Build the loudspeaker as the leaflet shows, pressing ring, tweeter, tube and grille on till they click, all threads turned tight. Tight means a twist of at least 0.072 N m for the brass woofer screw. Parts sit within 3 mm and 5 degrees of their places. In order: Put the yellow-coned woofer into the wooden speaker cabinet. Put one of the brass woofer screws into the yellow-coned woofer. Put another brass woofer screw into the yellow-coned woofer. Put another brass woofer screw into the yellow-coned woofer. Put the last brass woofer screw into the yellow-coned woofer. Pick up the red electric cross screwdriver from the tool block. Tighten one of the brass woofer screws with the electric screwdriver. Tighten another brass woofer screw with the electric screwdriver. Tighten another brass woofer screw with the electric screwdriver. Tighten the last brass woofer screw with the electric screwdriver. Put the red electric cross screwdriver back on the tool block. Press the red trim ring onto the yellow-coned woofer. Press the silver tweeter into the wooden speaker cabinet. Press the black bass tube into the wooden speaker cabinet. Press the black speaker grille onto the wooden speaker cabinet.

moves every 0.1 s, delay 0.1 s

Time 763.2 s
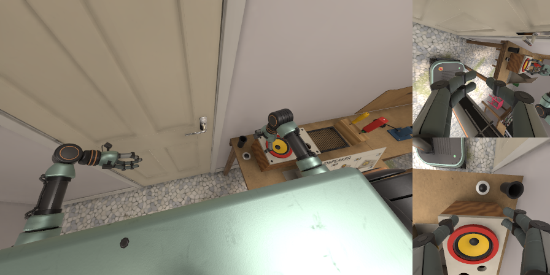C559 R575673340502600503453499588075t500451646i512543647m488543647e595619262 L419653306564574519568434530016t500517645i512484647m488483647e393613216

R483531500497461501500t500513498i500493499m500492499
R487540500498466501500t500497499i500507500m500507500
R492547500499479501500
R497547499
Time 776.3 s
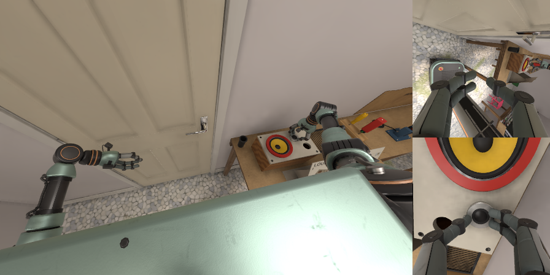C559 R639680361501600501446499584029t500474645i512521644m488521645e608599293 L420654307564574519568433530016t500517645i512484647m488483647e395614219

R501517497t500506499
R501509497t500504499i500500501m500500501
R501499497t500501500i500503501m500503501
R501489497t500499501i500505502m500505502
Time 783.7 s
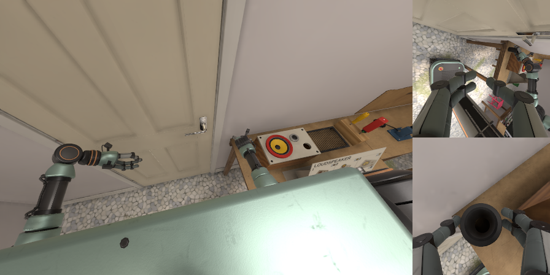C559 R562706366524581554591500459067t500457643i512541643m488542644e562629262 L419653306564574519568434530016t500517645i512484647m488483647e393613216

Rt500505493i500496493m500496493
Rt500504494i500496493m500496493
Ri500496493m500496493
Rt500501498i500496495m500495494
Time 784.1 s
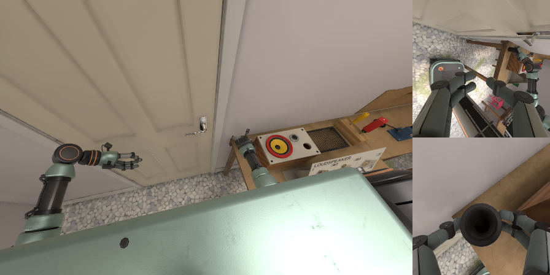C559 R562706366524581554591500459054t500464635i512534634m488535635e562629262 L419653306564574519568434530016t500517645i512484647m488483647e393613216

Rt500501499i500496497m500495496
Rt500502497i500495499m500495498
Rt500503496m500496499
Rt500504497i500495500m500494500
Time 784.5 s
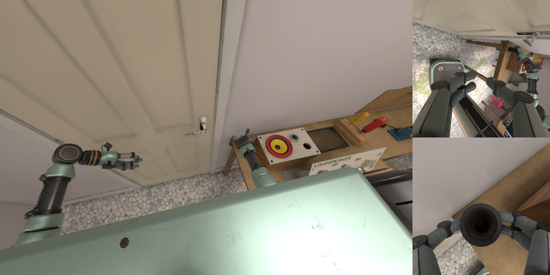C559 R562706366524581554591500459047t500465632i512530631m488530631e562629262 L419653306564574519568434530016t500517645i512484647m488483647e393613216

Rt500504499i500495500m500495500
Rt500504500i500495500m500495500
Rt500498501i500494500m500499500
Rt500499500i500499499m500498499
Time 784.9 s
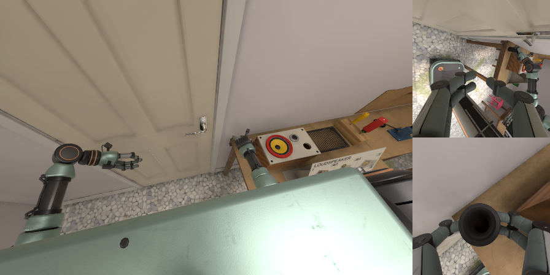C559 R562706366524581554591500459040t500468630i512525631m488526631e562629262 L419653306564574519568434530016t500517645i512484647m488483647e393613216

Rt500503499i500498498m500497498
Rt500507498i500497498m500495498
R501495499t500507498
R501486499t500506498i500496499m500495499
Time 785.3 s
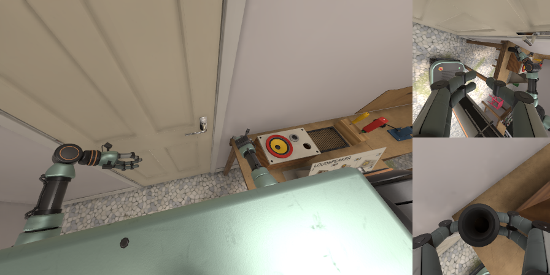C559 R562706366524581554591500459039t500469630i512524630m488525630e562629261 L419653306564574519568434530016t500517645i512484647m488483647e393613216

R501475499t500508497i500493498m500492498
R500465499
R500457498
R501452496499498501500
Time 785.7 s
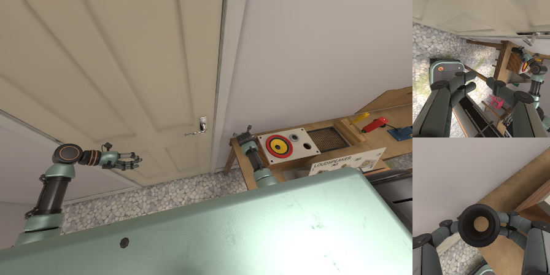C559 R562690365523581554591501460038t500469630i512524630m488524631e564629257 L419653306564574519568434530016t500517645i512484647m488483647e393613216

R501451491498493501500
R501451485496487502500
R502453479496481503500
R504453478497478503500
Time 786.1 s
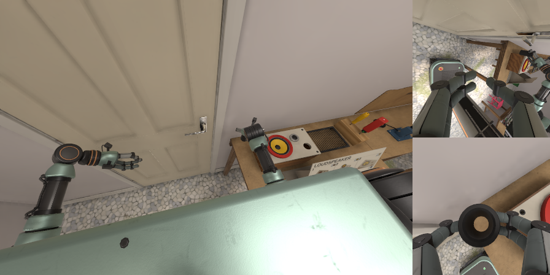C559 R562669359509584554598502480038t500469630i512523630m488524631e576628252 L419653306564574519568433530016t500517645i512484647m488483647e393613216

R505455478497478502500
R505458480497481501500
R503465483497486501500
R502475488497491501500
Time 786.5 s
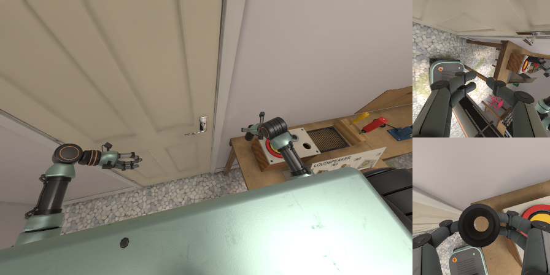C559 R563654351495586551600503504038t500469630i512523630m488524631e598619251 L418653306564575519568434530016t500517645i512484647m488483647e392613217

R501484492498495500500
R501493496
hold
hold
